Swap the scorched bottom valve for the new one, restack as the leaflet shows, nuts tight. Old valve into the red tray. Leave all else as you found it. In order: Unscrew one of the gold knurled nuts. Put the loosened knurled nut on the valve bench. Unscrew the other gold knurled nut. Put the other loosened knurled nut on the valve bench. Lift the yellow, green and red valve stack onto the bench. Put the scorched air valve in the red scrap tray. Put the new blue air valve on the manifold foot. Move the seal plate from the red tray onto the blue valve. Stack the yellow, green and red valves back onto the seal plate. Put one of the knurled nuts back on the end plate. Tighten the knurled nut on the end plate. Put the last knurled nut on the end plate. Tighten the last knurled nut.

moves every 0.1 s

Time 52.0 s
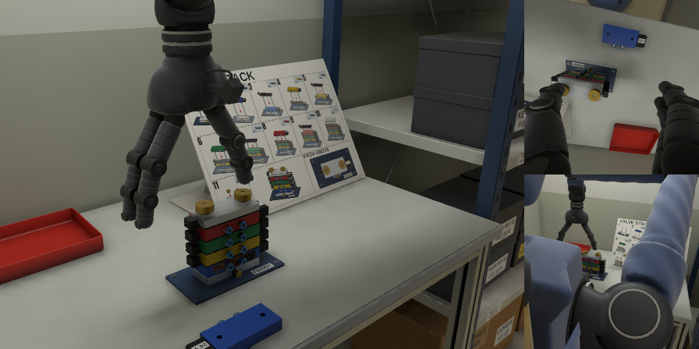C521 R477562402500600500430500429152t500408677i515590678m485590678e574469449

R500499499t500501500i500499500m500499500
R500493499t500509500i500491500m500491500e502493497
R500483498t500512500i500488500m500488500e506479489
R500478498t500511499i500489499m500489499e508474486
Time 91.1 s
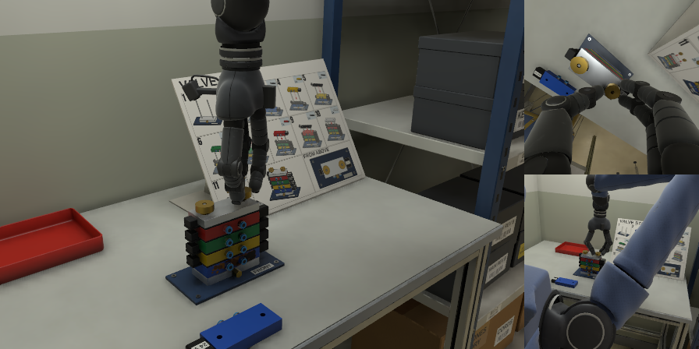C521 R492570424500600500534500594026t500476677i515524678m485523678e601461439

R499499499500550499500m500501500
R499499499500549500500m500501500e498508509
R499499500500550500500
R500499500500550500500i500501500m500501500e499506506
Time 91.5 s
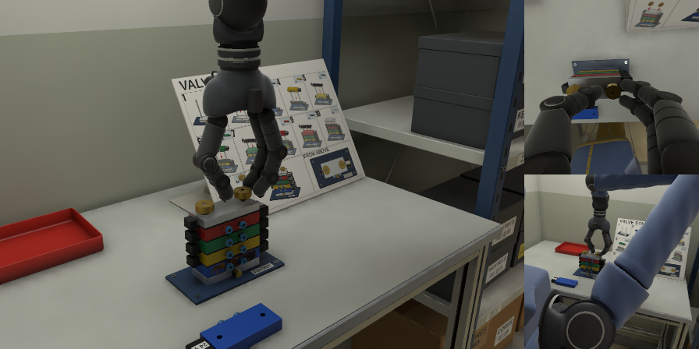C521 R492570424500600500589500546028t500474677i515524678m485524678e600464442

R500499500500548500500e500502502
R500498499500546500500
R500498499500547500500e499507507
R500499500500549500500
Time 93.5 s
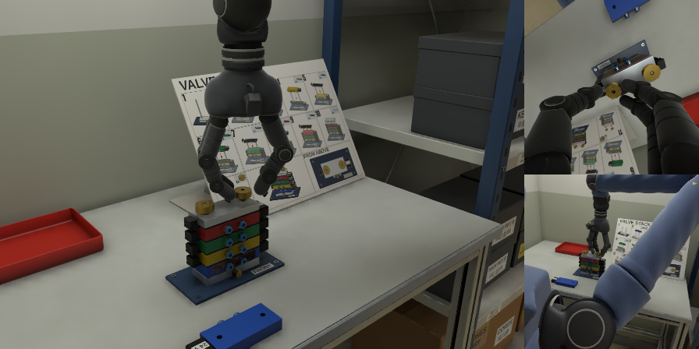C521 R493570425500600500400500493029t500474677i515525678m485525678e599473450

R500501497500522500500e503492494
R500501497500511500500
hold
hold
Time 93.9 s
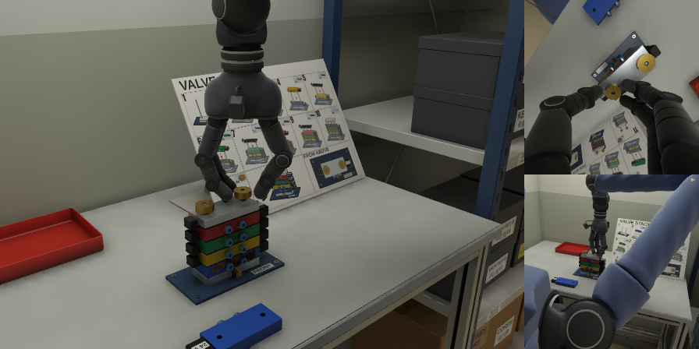C521 R493571424500600500401500514029t500474677i515525678m485525678e599470448

hold
hold
Rt500501500
Rt500505500i500496500m500495500e502497497
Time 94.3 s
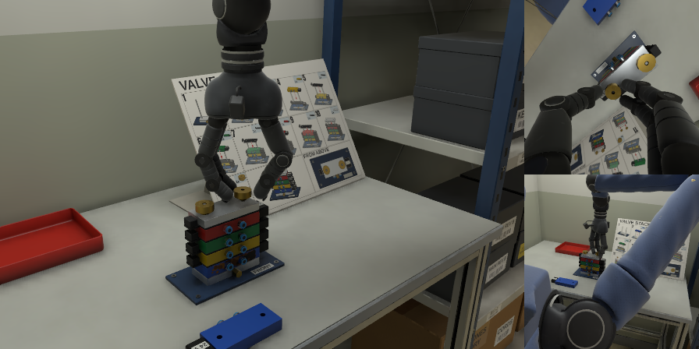C521 R493571424500600500401500514028t500474677i515525678m485525678e600470448

Re503493494
Rt500505500i500496500e503492493
Rt500505500i500496500m500495500e503493494
R500498499500498500500t500501500i500496500m500495500
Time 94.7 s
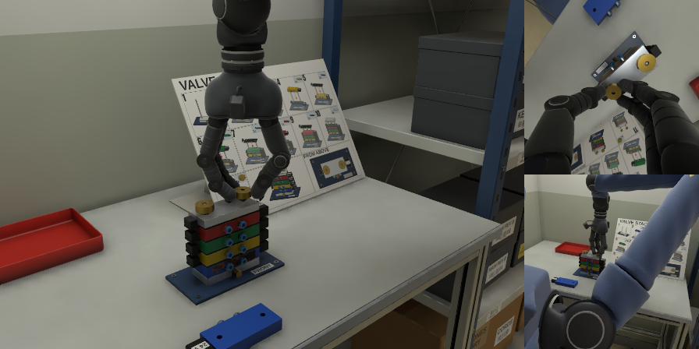C521 R493570424500600500401500514018t500479677i515520678m485520678e600467445

R500499499500496500500i500496500m500495500
R500499499500488500500t500506498i500497499m500497499
R500499499500478500500t500515495i500492497m500493497
R500499499500466500500t500522490i500487494m500487494
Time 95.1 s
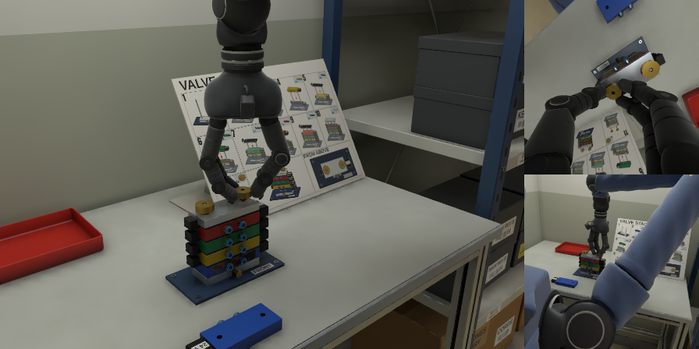C521 R493571424500600500401500489015t500481677i515519678m485518678e601466444

R500498500500457500500t500522490i500485494m500485494
R499498500501453500500t500522490i500484494m500484494
R499498499501452501500
R499498499500452500500m500485494e501494494
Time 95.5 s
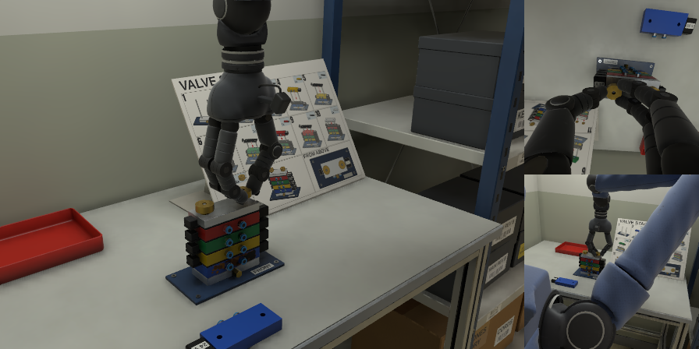C521 R493571425500600500431500428014t500482676i515518677m485517678e601465443

R499498499500452500500
R498498499501452500500e500492492
R499498499501452500500
R499498498500452500500e500492492
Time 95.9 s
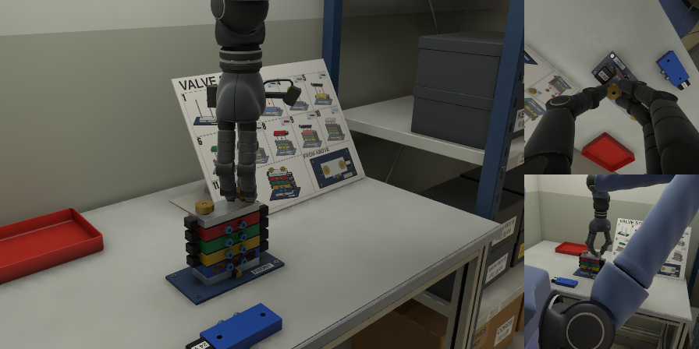C521 R492571425500600500495500400014t500482676i515518677m485517678e601461439

R499498498500452500500
R499498498501452500500e500492492
R499498498501450500500
R499498498500450500500e501492491
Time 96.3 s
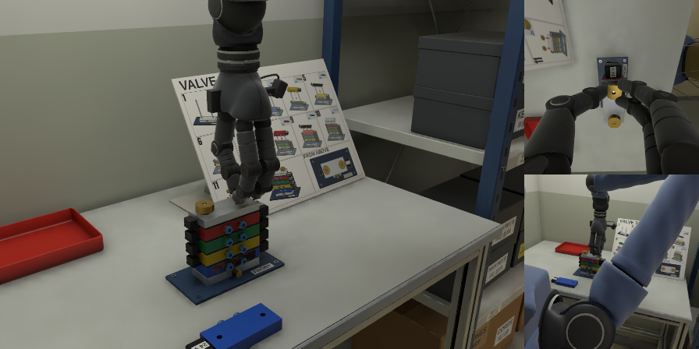C521 R492571425501600500563500422014t500482676i515519677m485517678e600458435

R500498498500450500500
R500498498500450501500e501492490
R500498498500449501500
R500498498501449501500
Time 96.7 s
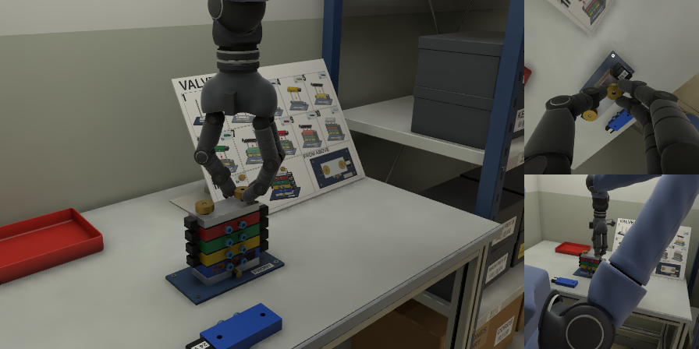C521 R491571424500600499599500486014t500482676i515519677m485517678e600454430

R500498498501450500500e500491488
R501498498501450500500
R501498498500450500500e501491488
R501498499500449500500
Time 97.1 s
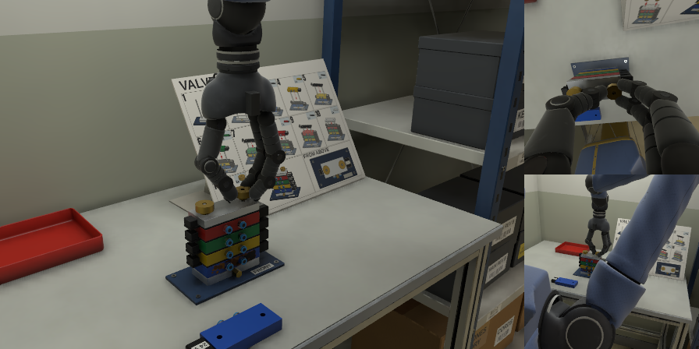C521 R492570424501600500582500558014t500482676i515518677m485517678e600449425

R501498499500449500500e501491488
R501498499500450501500
R501498499500450501500e501491487
R501498499501450500500
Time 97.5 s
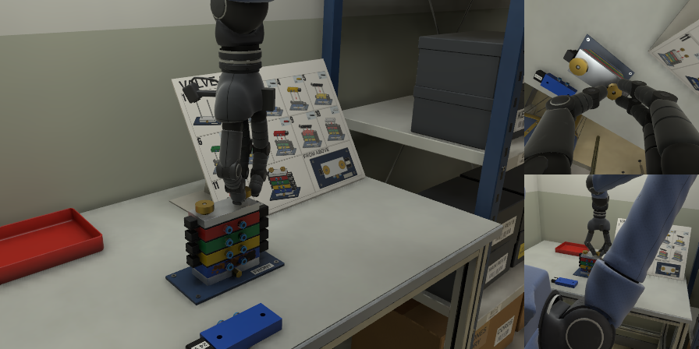C521 R492570423500600500521500598014t500482676i515518677m485517678e600445419

R501498499501450500500
R501497500500455500500e501497495
R501496500500464500500e503506509
R500496500500476500500e503510516
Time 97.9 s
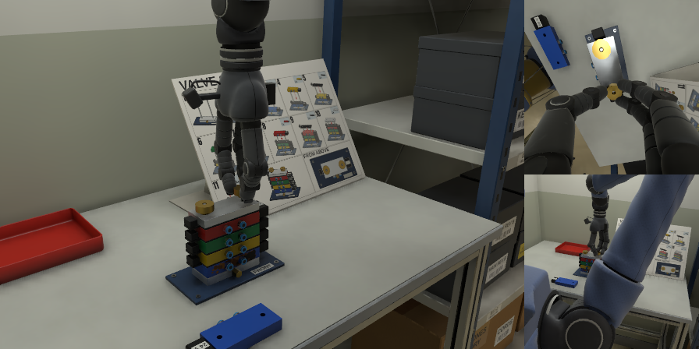C521 R493570424500600500461500592014t500482676i515518677m485517678e601444416

R500497499500489500500
hold
hold
hold
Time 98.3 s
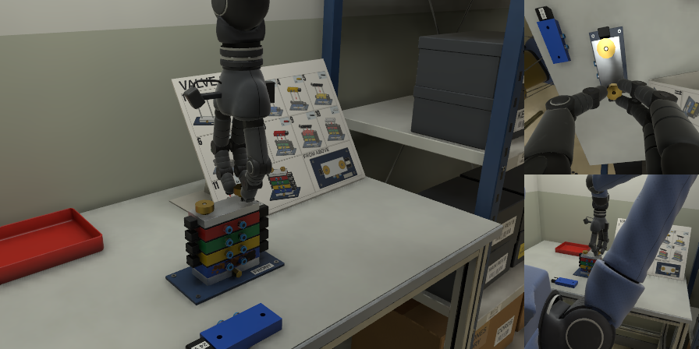C521 R493569424500600500456500590014t500482676i515518678m485517678e601445418

hold
R498492498500501500500e502505509
R496485496500503500500e501510515
R487483490500512500500e493515521
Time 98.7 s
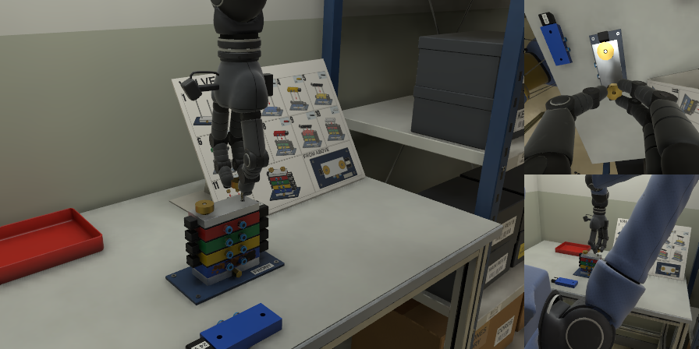C521 R491566423500600500460500592014t500482676i515519678m485517678e602447421

R479486483500522500500e481520526
R474489478500533500500e473520524
R473492477500540500500
R472495476500543500500
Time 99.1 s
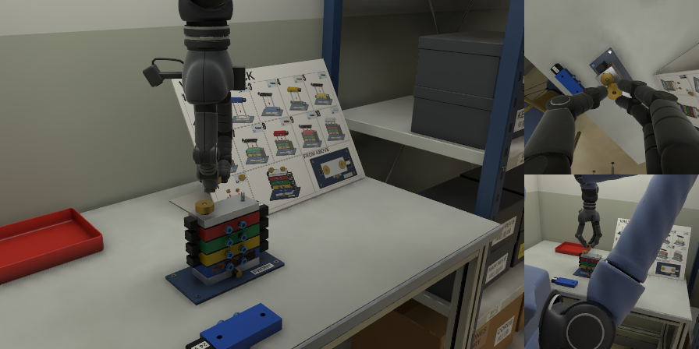C521 R480562415500600500510500600013t500483676i515519678m485517678e592453429

R472498476500543500500t500519492m500484494
R472502477500544500500
R473505478500544500500e467510503
R474508479500543500500e469511503
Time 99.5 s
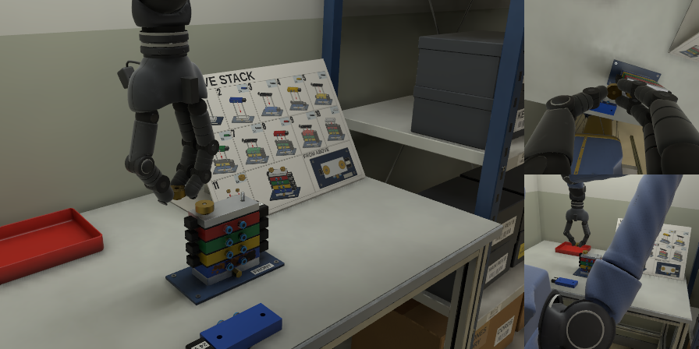C521 R468563405500600500568499573013t500482676i515519678m485517678e578457430

R476511480500541500500e471510501
R478515481500541501500e473511501
R479519482500543501500e472515505
R481523483500544501500e471521511
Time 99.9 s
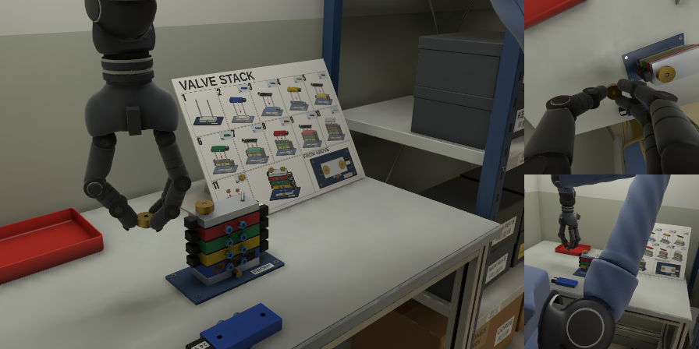C521 R459571398500600500598499519013t500482676i515519678m485517678e565461430

R483527486500544501500e471525514
R486529488499544500500e474527515
R489531490499544500500e477528515
R492532492500543501500e479529516
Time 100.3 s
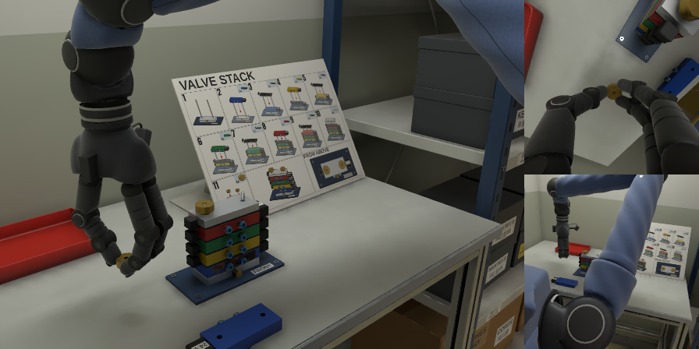C521 R453584394501600500589499455013t500482676i515519678m485517678e553472435

R494534494500542501500e482529516
R497532496500532500500e485526514
R499529497500520500500
R500520498500510500500
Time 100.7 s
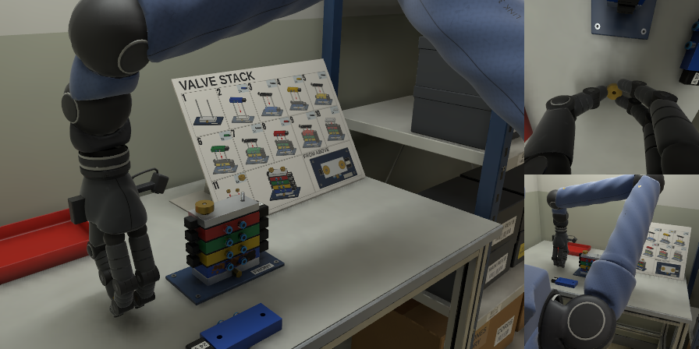C521 R451598393500600500564500423013t500482676i515519678m485517678e546482440

R500512499
R500505499
hold
hold
Rt500512495i500490496m500490496
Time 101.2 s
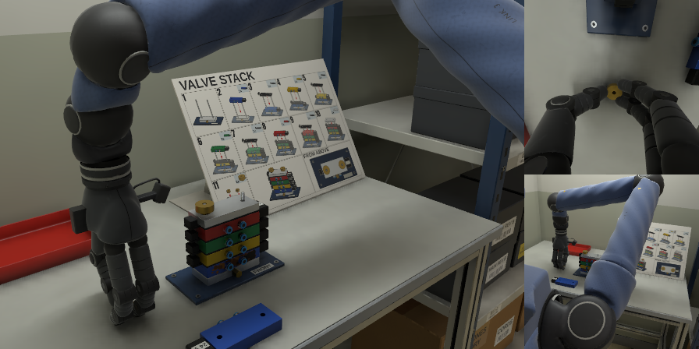C521 R451600393500600500563500422013t500482676i515519678m485517678e545484441

Rt500502499i500498499m500498499
Rt500499500i500501500m500501500
Rt500497500i500502500m500502500
Rt500496500i500503500m500503500
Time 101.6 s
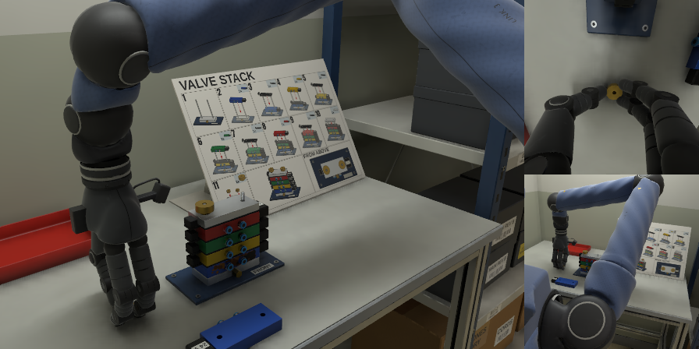C521 R451600393500600500563500422017t500480676i515521678m485520678e545484441

Rt500493500i500506500m500506500
Rt500491500i500507500m500507500
Rt500491500i500507500m500507500
Rt500493501i500506501m500506501
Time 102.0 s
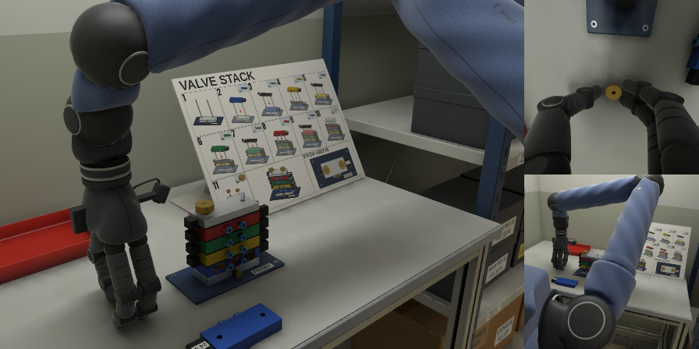C521 R451600393500600500563499422033t500472676i515527677m485526678e545484442

Rt500497501i500502501
Rt500504499i500497499m500497499
Rt500513496i500490497m500490497
Rt500521493i500484495m500484495
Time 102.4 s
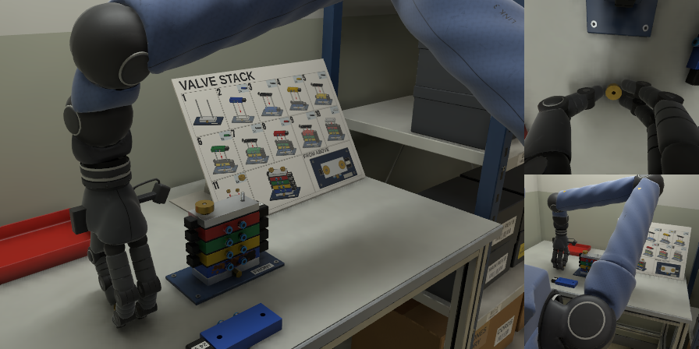C521 R451600393501600500563499422021t500478674i515522676m485521676e545485442

Rm500486496
Rt500491504i500506503m500507503
Rt500488504i500508503m500509503
Rt500487504i500509503m500510503
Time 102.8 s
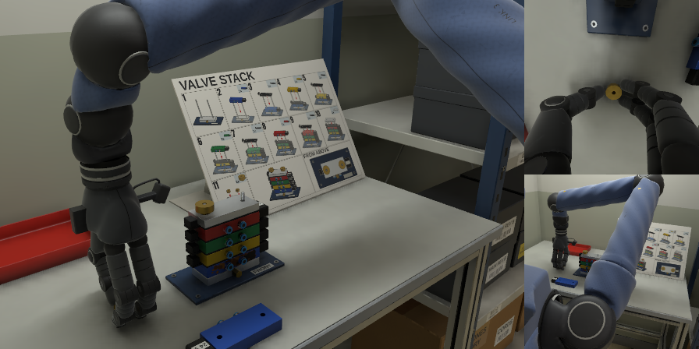C521 R451600393500600500563499422028t500474676i515525678m485525678e545484442

Ri500505502
Ri500503501
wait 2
R500503498t500499501i500501500m500501500
R500505498
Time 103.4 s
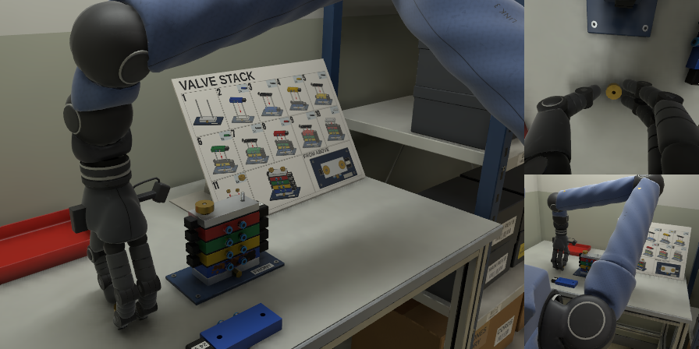C521 R451600393500600500563500422035t500470677i515527678m485528679e545484441

Rt500500501
R500505499500500500500m500500501
Rt500501500i500500501m500499500
Ri500499500
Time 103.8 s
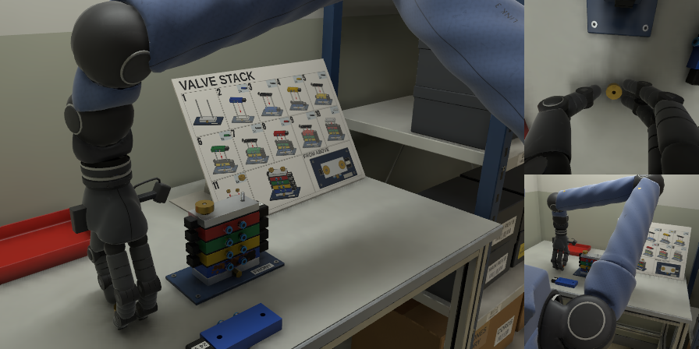C521 R451600393500600500563500422035t500470677i515528678m485528678e545484442

Rt500501500
Rt500502500m500498500
R501503498i500499500
R501494498t500502499i500498500m500497500
R501482498500502500500t500503499
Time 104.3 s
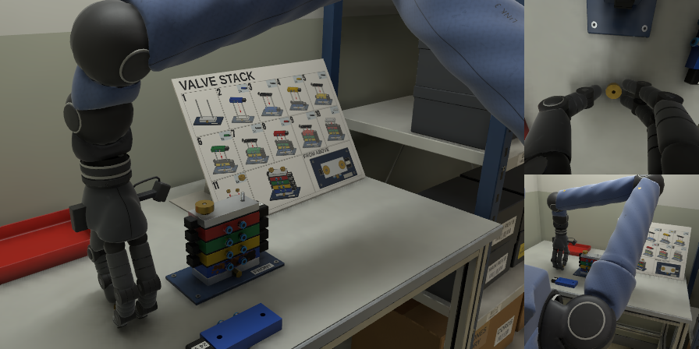C521 R451599393500600500563500422032t500472677i515526678m485526678e545484441

R501472499500512500500i500499500m500499500e508487494
R502469499500524500500t500501500e511477487
R502471500500535500500t500499500m500501500e511480489
R503473501500541500500t500499500e509488495
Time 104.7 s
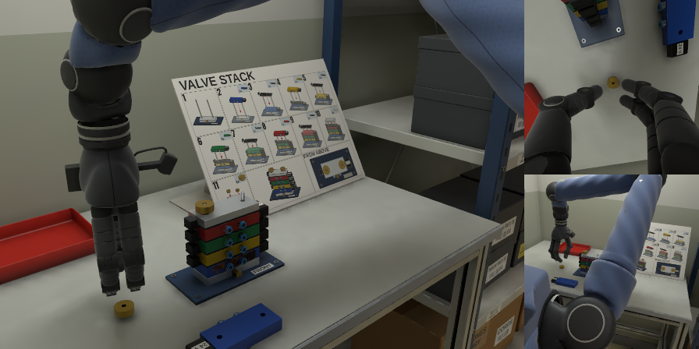C521 R452586393500600500527501404031t500473676i515526678m485526678e550476437

R505476503499542499500e511486493
R506477504499543500500e512487494
R508476504500544500500e515483492
R509478505500543500500e515486494
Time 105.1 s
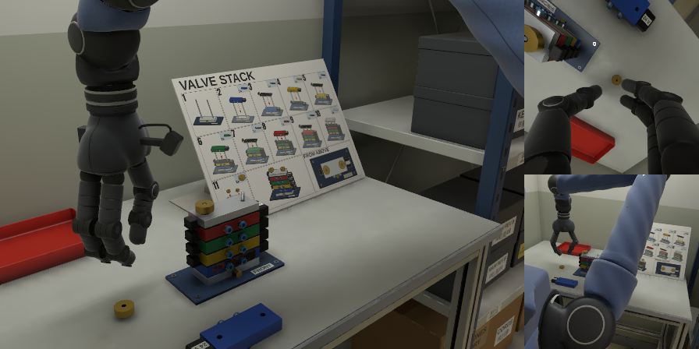C521 R455577395500600500464500407031t500472676i515526678m485526678e556469434

R511478506500543500500e515492500
R513481509500543499500e517490498
R514483510500543499500e518490499
R515485509500543500500e520490498
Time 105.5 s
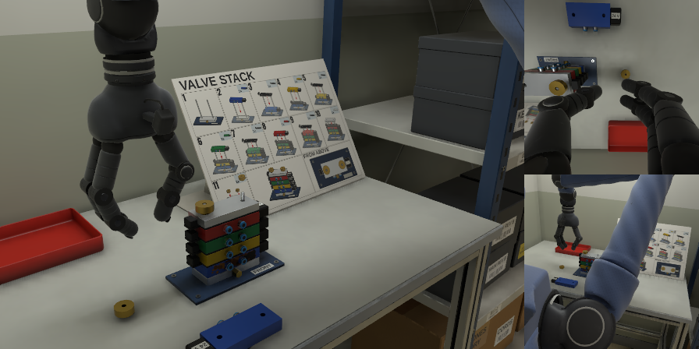C521 R461569399500600500415500448031t500472676i515526678m485526678e564464433

R517487510500544500500e522491500
R519489512500543500500e520498506
R519492513500543500500e520501508
R519494513500543500500e521496503
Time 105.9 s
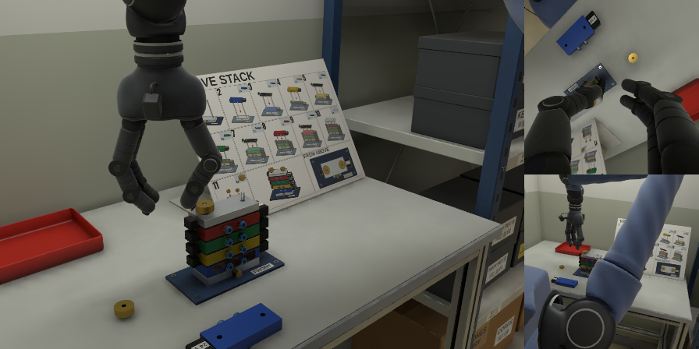C521 R469565405500600500400500510031t500472676i515526678m485526678e574462435

R519496512500543499500e520498505
R519498512500541499500e517506513
R518501513500534500500e517511516
R517504512500525500500e516510515
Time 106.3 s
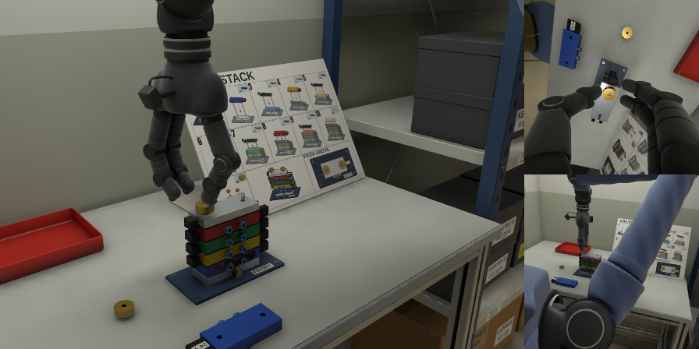C521 R477565411500600500421500561031t500472676i515526678m485526678e582463439

R512507507500515500500
R506509502
R502511499500501499500
R500510499
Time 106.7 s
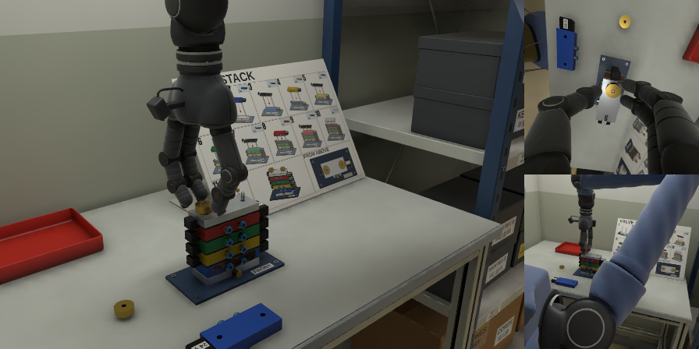C521 R479570413500600500426501568031t500472676i515526678m485526678e585466442

hold
R500500498
hold
hold
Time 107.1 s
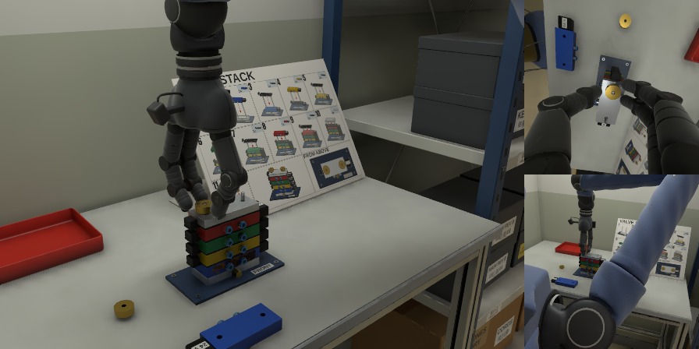C521 R479571413500600500426500568031t500472676i515526678m485526678e584467443

R500499499t500504500i500496500m500495500
Rt500505500i500495500m500494500
Ri500495500
R501499498500499500500t500505500i500495500m500494500
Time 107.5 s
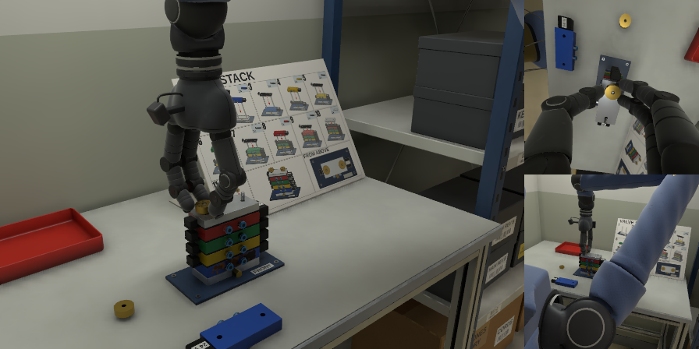C521 R479571413500600500426500568022t500477676i515521678m485521678e584467443

R500499498500498500500t500505500i500495500m500494500
R500499499501496500500t500505500i500499500m500499500
R500499499501488500500t500506498i500495498m500494498
R501499499500478500500t500518492i500486494m500485494e503497497
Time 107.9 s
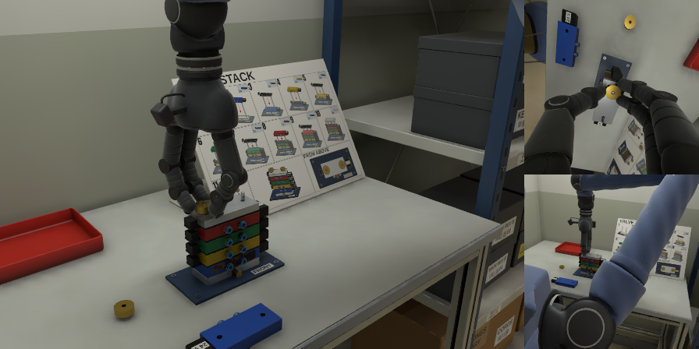C521 R479571413500600500418500557016t500480677i515518678m485519678e584467443

R501499500500465500500t500529485i500477490m500476489
R500498500500456500500t500531483i500476489m500474488e503493494
R500498500500452500500t500531483i500476489m500474488
R500497500500452500500e503492492
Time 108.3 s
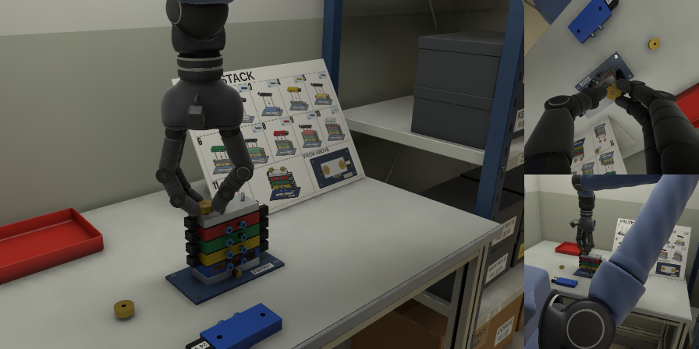C521 R480571413500600500400500496013t500481675i515516677m485517677e585464440

R499497500501451500500
R499497500501451500500e502491491
R499497500500451500500
R499497500500451500500e502491491
